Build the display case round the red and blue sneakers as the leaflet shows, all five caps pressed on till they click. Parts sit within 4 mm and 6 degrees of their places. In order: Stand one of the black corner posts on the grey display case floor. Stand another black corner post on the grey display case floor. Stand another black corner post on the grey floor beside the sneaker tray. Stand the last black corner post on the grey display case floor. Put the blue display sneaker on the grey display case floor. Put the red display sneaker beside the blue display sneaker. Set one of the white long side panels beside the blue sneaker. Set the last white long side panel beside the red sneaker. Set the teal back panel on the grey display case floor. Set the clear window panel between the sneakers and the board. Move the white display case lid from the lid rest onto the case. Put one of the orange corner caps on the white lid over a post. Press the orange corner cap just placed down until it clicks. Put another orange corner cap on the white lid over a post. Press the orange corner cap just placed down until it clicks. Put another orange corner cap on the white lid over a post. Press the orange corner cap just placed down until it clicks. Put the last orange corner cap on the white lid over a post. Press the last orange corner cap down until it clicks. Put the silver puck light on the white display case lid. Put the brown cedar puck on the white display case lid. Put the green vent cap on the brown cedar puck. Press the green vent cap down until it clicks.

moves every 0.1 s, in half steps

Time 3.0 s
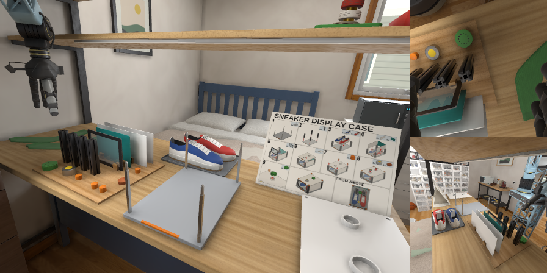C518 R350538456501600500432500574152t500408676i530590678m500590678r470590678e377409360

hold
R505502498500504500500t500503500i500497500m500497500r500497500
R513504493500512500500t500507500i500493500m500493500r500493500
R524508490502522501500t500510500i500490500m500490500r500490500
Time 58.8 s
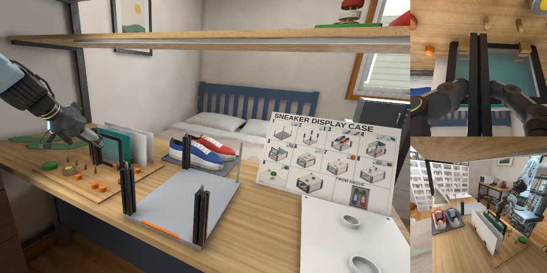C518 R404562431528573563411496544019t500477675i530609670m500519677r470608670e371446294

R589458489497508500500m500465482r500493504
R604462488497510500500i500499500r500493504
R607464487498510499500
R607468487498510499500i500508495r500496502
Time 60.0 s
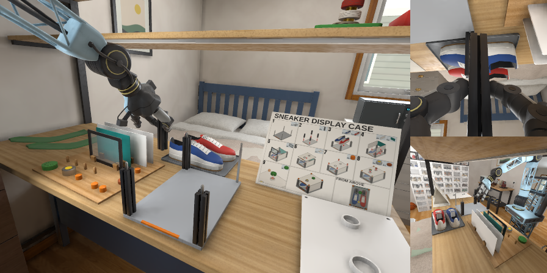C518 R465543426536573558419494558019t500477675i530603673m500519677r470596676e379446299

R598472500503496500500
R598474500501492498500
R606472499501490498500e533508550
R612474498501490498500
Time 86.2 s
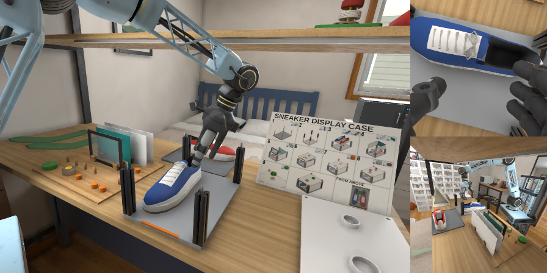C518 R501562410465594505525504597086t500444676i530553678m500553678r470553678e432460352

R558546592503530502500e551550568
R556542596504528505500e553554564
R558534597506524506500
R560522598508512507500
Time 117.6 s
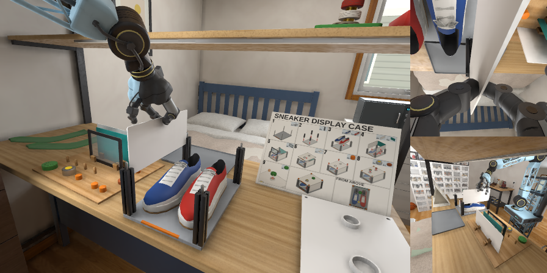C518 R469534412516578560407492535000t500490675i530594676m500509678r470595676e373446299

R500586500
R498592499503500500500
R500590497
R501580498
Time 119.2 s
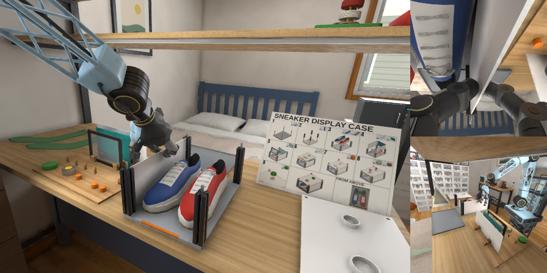C518 R468562412516578561407491535000t500488675i530594676m500512678r470595676e384447305

Rt500495500i500504498m500504500r500504498
Rt500491501i500514493m500507500r500515492
Rt500491501i500522488r500517490
Rt500495501i500520488m500503500r500516490
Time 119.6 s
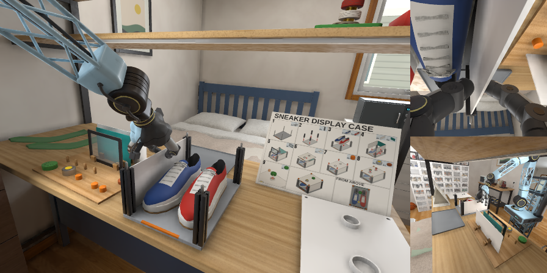C518 R468562412516578561407491535014t500481676i530612667m500518678r470609668e385447305

Ri500515490r500515490
Ri500509492r500511492
R500486500r500509493
R502464501i500504497
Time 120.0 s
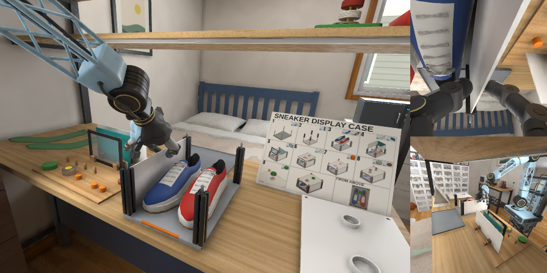C518 R468561412516578561407491535015t500480676i530623658m500518678r470623658e384447304

R490450500498504503500
R473456500491512509500
R456466501486518512500
R444476503485524514500
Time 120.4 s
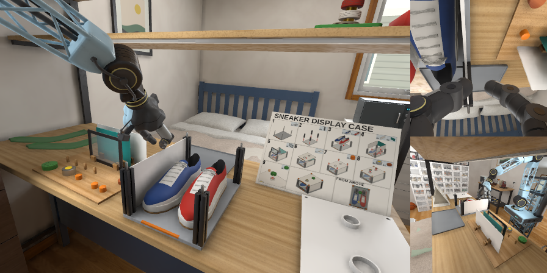C518 R464553412516581556410489542015t500480676i530625657m500518678r470625657e377446301

R441482505484526516500e462500495
R434488510485528518500e470500501
R434490514485530521500
R429492518488530524500
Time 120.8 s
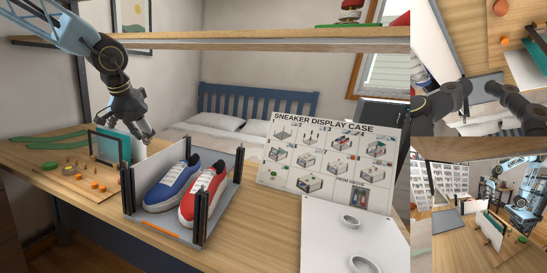C518 R449550414515589543424483562015t500480676i530624657m500518678r470625657e371446301

R429492521490530525500
R430492524491532523500
R430492527493532524500
R429494528496532524500
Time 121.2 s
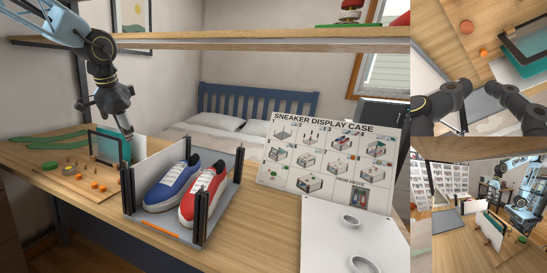C518 R436549418510593536440476577015t500480676i530624657m500518678r470625657e370446301

R431492532496532524500
R434494534497532522500
R439494538497532522500
R445496540497532522500
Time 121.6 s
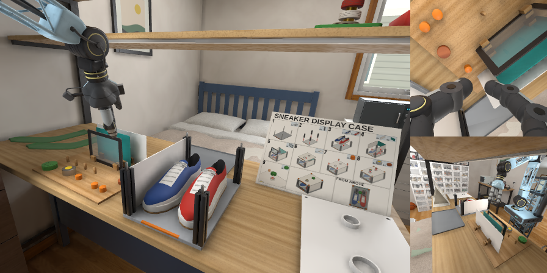C518 R423547425504594533464471589015t500480676i530624657m500518678r470625657e373446303

R448498542497532522500
R453500545498532523500
R458500546498532523500
R466504549498532523500
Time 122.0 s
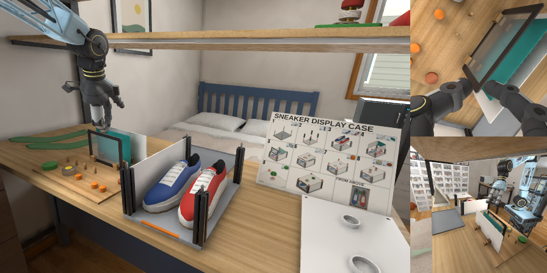C518 R412547436496595531493469595015t500480676i530624657m500518678r470625657e381447308

R470506553497532525500
R475508553497530525500
R481508555497530525500
R490510556497528525500
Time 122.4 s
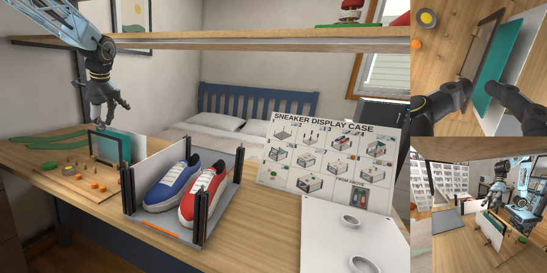C518 R408549445487594530516472595015t500480676i530624657m500518678r470625657e393449316

R497512559496528527500
R505516562498528528500
R510518563499526529500
R517520563498524530500
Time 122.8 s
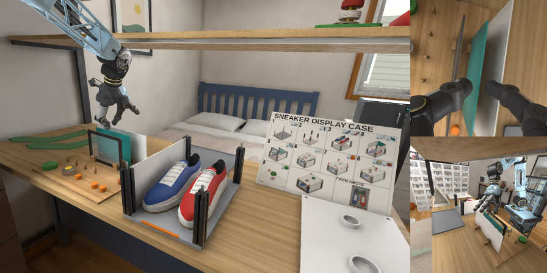C518 R408552459474591532541480589015t500480676i530624657m500518678r470625657e407453327

R524520560499522529500
R523518550500516524500
R517512534500512517500e548526526
R509506519
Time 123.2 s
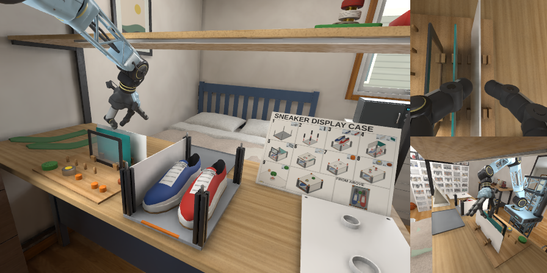C518 R412556469464587534553489584015t500480676i530624657m500518678r470625657e419460336

hold
hold
R500500500502500501500
hold
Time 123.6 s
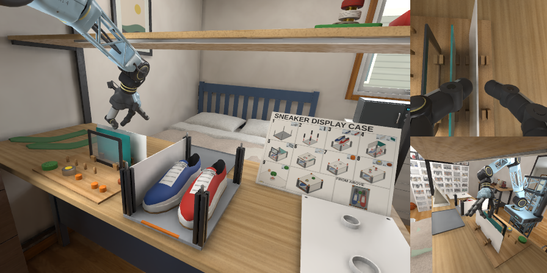C518 R412556469464586535554489584015t500480676i530624657m500518678r470625657e420461336

hold
R500504503495500504500t500501500m500499500
R502508504488500506500
R504518508481500509500
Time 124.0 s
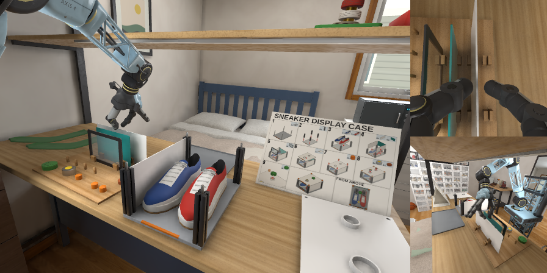C518 R413557470461587531554495584014t500480676i530624657m500518678r470625657e422462338

R504520505479500509500
R502522504480500511500
R502520501484500509500
R500520500
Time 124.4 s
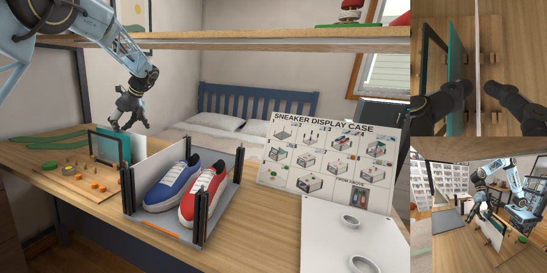C518 R413561470455587520554509584013t500481676i530624657m500517678r470625657e427467346

R502520501496500502500
R500512500
hold
hold
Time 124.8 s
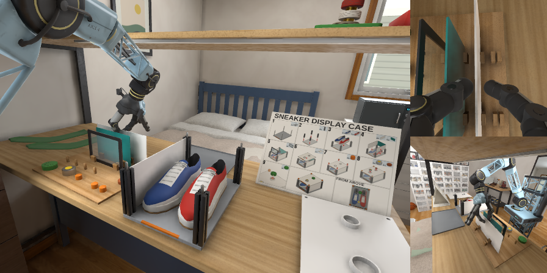C518 R413563470455587519554510584013t500481676i530624657m500517678r470625657e428469348

hold
hold
Rt500503500m500496500
Rt500505500m500495500
Rm500495500
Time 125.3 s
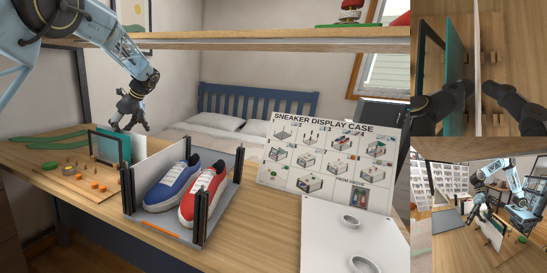C518 R413563470455587519554510584007t500483676i530624657m500514678r470625657e428469348

Rt500505500m500495500
Rt500505500m500495500
Rt500505500m500495500
R500498497504500498500t500501500m500498499
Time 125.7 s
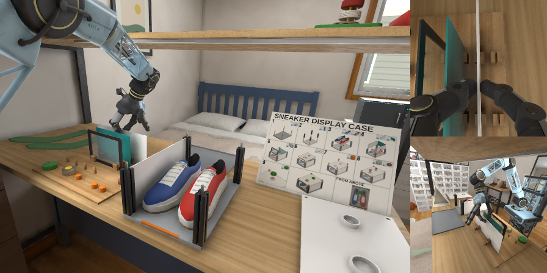C518 R413563470455587519554510584000t500487676i530624657m500511679r470625657e428469348

R499492494512500494500t500510495i500498502m500482491r500498502
R497484490521500488500t500520489i500494505m500467480r500495505
R494476488528500485500t500528483i500493506m500458471r500491508
R498464486524502487500i500492506m500459473r500491507
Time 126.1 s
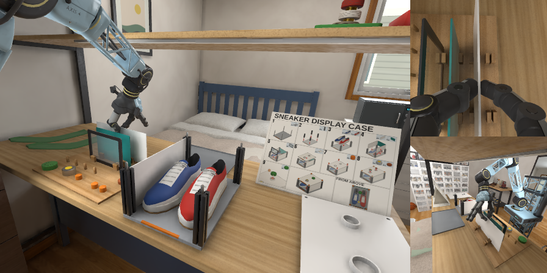C518 R412560469462587532554493584000t500489675i530619662m500509677r470618662e423463340

R512448486513506495500t500526485i500492506m500459473r500492506
R538448478506514502500i500492506r500492506
R565464460504526505500i500492505r500492505
R581476444504536508500i500492505r500492505
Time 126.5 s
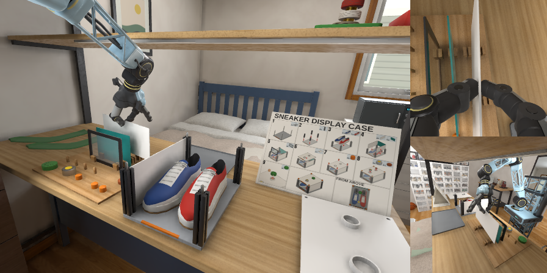C518 R421551463466585541565489576000t500490674i530609669m500509677r470608670e417457330

R581474440504540508500i500492505r500495503
R572466438503540507500i500492505r500494503
R565454436502540504500e421470445
R554440433500540503500r500495503e408470447
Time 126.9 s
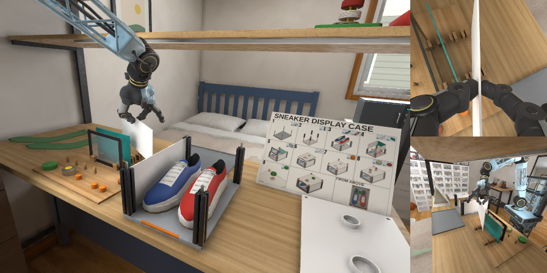C518 R436544450476582552584490554000t500490674i530601674m500509677r470602673e406451317

R545428432499538502500r500495502e400474452
R543420432499540502500
R541416431499540502500
R544416431497540500500r500497501
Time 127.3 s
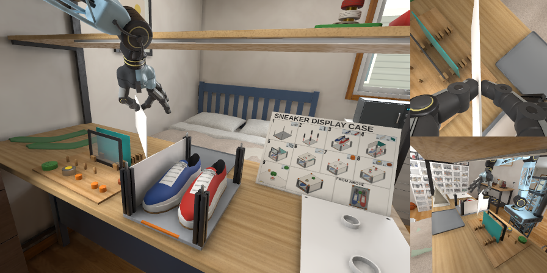C518 R443529438488582556594492532000t500490674i530600675m500509677r470597675e385447307

R549418430497538500500
R557424430496538499500
R565432428496538499500e458500473
R575446431496536499500
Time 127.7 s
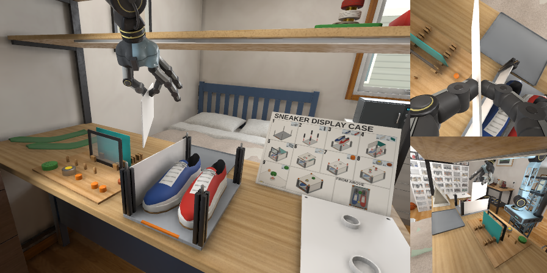C518 R456513421506583556600492502000t500490674i530600675m500509677r470595676e372446301

R584460432496534499500
R595476435496532499500
R600490438496530499500
R603502443495528497500
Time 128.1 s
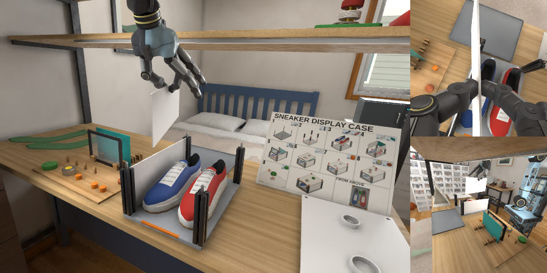C518 R473508409516584552598492482000t500490674i530600675m500509677r470595676e372446300

R606510447495526497500
R604516449497526498500
R606522450496524499500
R604530453496522499500
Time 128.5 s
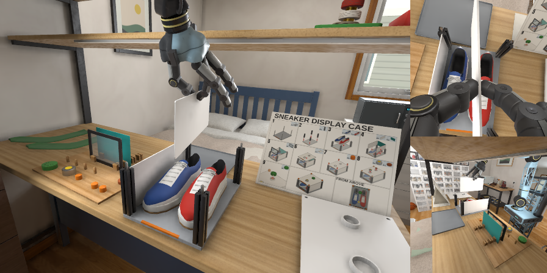C518 R497512397526585545593491464000t500490674i530600675m500509677r470595676e380446302

R604534456497520498500
R596538460497518498500
R583540465497516498500
R558542477497512498500e533506516
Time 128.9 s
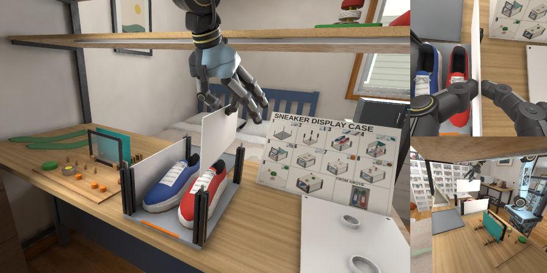C518 R515520388532586540588489453000t500490674i530600675m500509677r470595676e392447304

R532536489
R510526497
R504516498
R498502499
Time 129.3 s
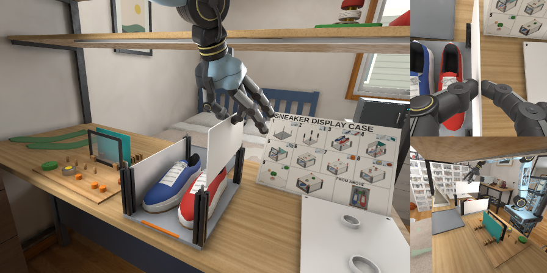C518 R518524387533586539587489452000t500490674i530600675m500509677r470595676e394448306

hold
hold
R500502500502502501500
R500504500504502501500
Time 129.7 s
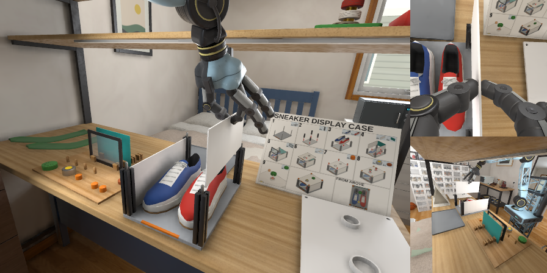C518 R518525388533586539587489451000t500490674i530600675m500509677r470595676e394448306

R500504500504502501500
R500502500
R500504500
R500508500
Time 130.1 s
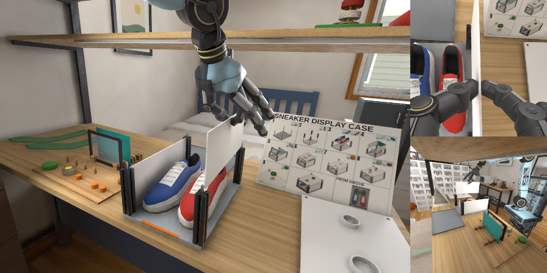C518 R518526388533585540586490451000t500490674i530600675m500509677r470595676e394448306

R498510499
R498510499
R498508496
R498504496
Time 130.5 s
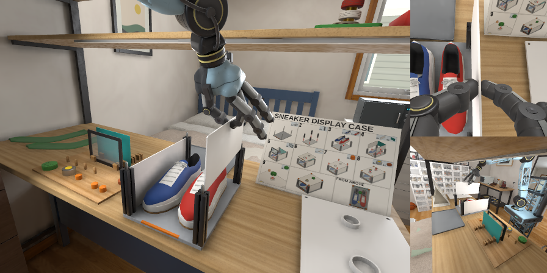C518 R518528387533585540586490451000t500490674i530600675m500509677r470595676e394448306

R500504497499500502500
R502506501
R502508504496500502500
R501506506
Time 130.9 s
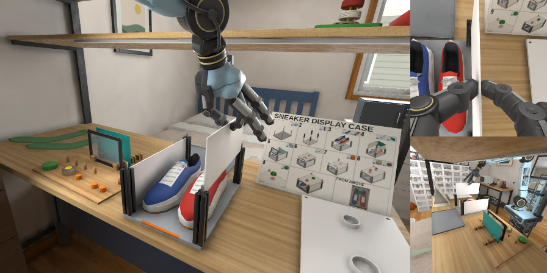C518 R518529388532586539586490451000t500490674i530600675m500509677r470595676e395448306

hold
hold
hold
R500524500
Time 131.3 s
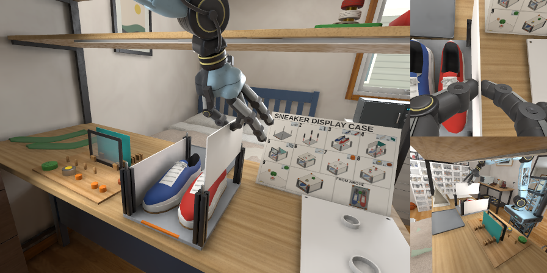C518 R518529388532586539586490451000t500490674i530600675m500509677r470595676e396448307

R500550500
R500576500
R498584499
R498590499
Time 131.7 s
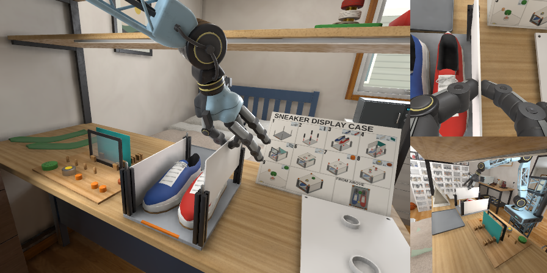C518 R518542388532586539587490451000t500490674i530600675m500509677r470595676e399449308

R500590500
R500576500
R500558500
R500540500
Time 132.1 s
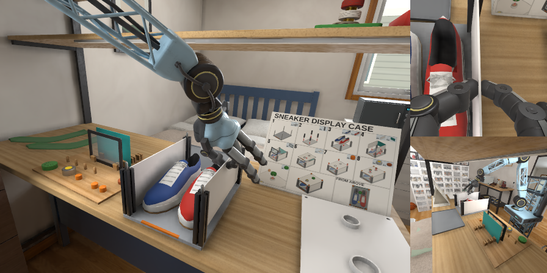C518 R518558388532586539587490451000t500490674i530600675m500509677r470595676e404450310

R500526500
R497512500
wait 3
Rt500513494m500477489
Rt500501500m500499500
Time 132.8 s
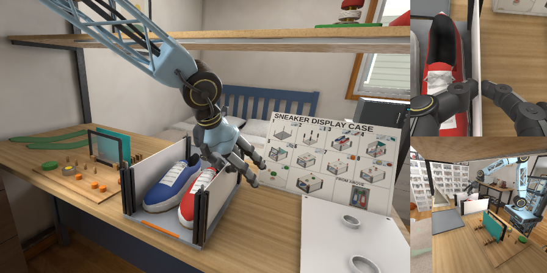C518 R518562388532586539587490451000t500489675i530600675m500509678r470595676e405450311

Rt500499500m500501500
hold
R502502501t500499499
Rm500500499
Rt500495500i500502499m500504500r500502499
Rt500492501i500513492m500507500r500515492
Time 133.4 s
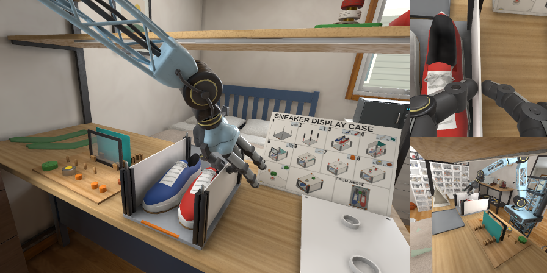C518 R518562388532586539587490451004t500486675i530601674m500513678r470596676e405450311

Rt500492501i500518488r500517491
Rt500496501i500517488r500516490
R500488500i500512491m500501500r500515490
R499466502i500509493r500513490
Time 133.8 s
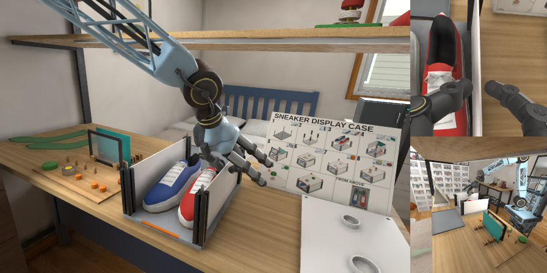C518 R518561388532586539587490451014t500480676i530620661m500518678r470618663e405450311

R487452508503494500500r500510492
R468454521507482497500i500503497
R450464533510472497500
R438476542510468497500r500503497
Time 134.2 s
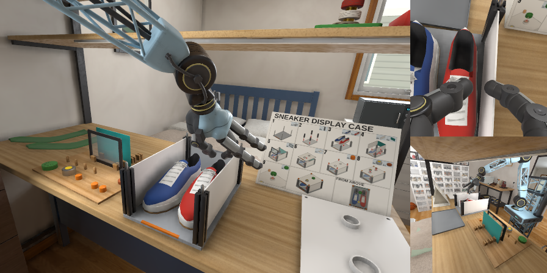C518 R511552393528584547592490463014t500480676i530622660m500518678r470620661e400449308

R433484543511466498500i500504496
R430488544513464499500
R429488545513464499500r500503497
R428488547513464499500
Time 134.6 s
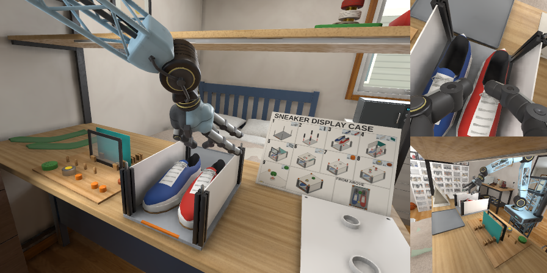C518 R498550402518580557598491482014t500480676i530622660m500518678r470619662e395448307

R427490549514464500500r500503497
R425490548515464503500r500507494
R421488547515464503500r500507494
R418486550515464503500
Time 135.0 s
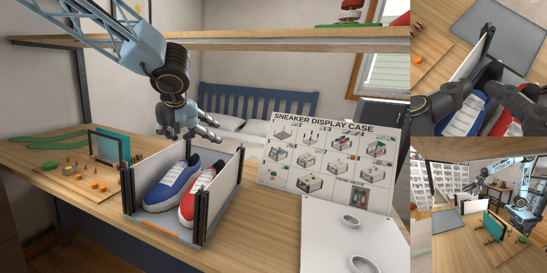C518 R482547412502574567599491507014t500480676i530622660m500518678r470622660e394448307

R416488551514464505500
R412490553515464506500
R408494555515464506500
R408496555514464508500
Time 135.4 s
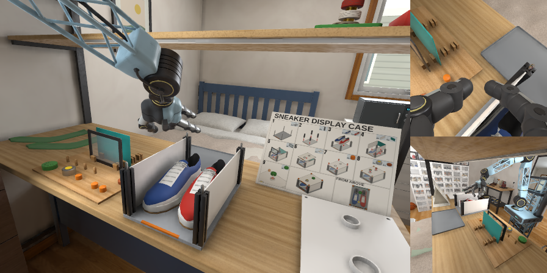C518 R462545424481566572594492533014t500480676i530622660m500518678r470625657e395448308

R408504558513464509500
R410510559513464509500
R410514559513464509500
R410520559513466509500
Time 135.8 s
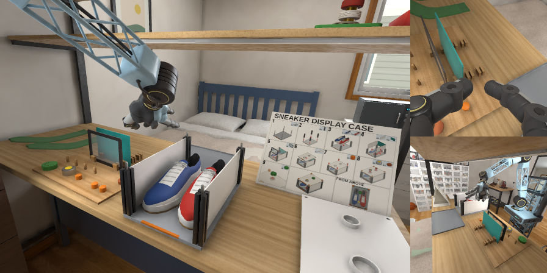C518 R445546435462560570585493552014t500480676i530622659m500518678r470625657e401450313

R411524560512466511500
R413528561512464511500
R416530561509464511500
R421532557509468511500e557532565
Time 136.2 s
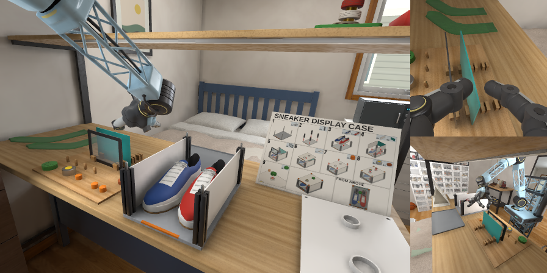C518 R425552449439550561568494573014t500480676i530622659m500518678r470625657e413454323

R431528549508472510500
R450524536505480506500
R471514521502488504500
R487506508
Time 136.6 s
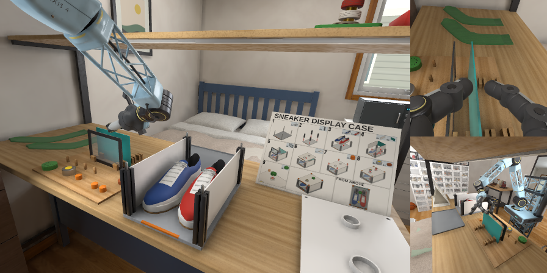C518 R416556456429546554558494581014t500480676i530622659m500518678r470625657e421460332

hold
hold
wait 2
R502502501494500505500t500501500i500503497m500499500
R502508504484500508500t500504499i500501499m500495498r500498501
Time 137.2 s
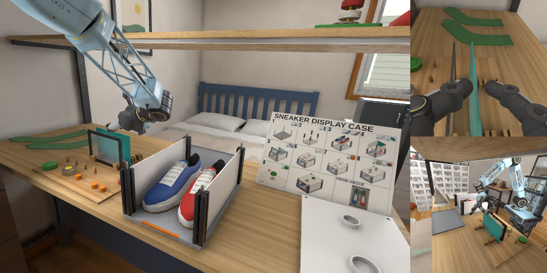C518 R416556456429546553558496581014t500480676i530622660m500518678r470625657e422460333

R504516505475500514500t500501500i500503497m500499500r500500499
R502518504470500515500i500505496r500501499
R502520504471500517500
R500520503476498513500i500504497m500501501
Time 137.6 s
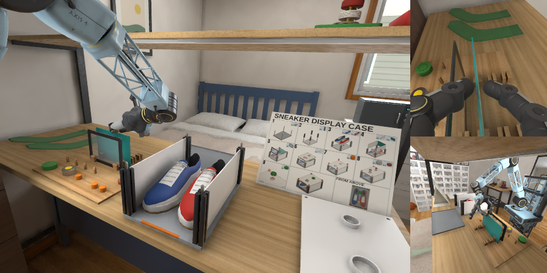C518 R416560456424547545558517580011t500482675i530624658m500516677r470625656e426464338

R502522501485498507500t500499500i500501499
R502522501493500503500
R500514500
hold
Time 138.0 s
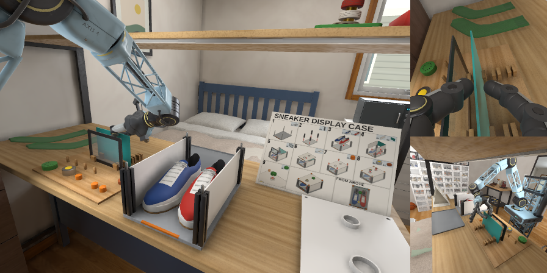C518 R416564457422547541557525578012t500481676i530623658m500517678r470625657e429466342

hold
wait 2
Rt500503500m500496500
Rt500504500m500495500
Rt500504500m500495500
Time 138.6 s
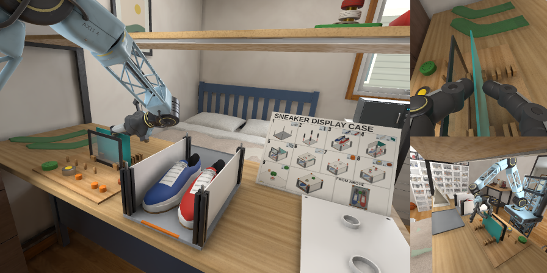C518 R416564457422547541557525579008t500483676i530623659m500515678r470625657e428466342

Rt500504500m500494500
Rt500504500m500494500
Rt500504501m500495500
R500498497504500498500t500504498i500501499m500492496r500499501
